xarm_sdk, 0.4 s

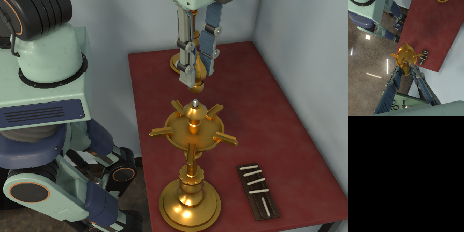R 300 -231 1139, 0 0 -100, 83 56 0, 30. Base. Camera 193 -650 1466, 12 69 -71, 99 -17 0
arm.set_servo_cartesian([300.5, -230.9, 1138.9, -179.8, -0.2, 124.3])
arm.set_gripper_position(184)
base.move(0.0, 0.0, 0.0)

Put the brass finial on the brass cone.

arm.set_servo_cartesian([301.0, -231.1, 1107.7, -179.8, -0.2, 123.3])
arm.set_gripper_position(93)
base.move(0.0, -0.1, 0.0)
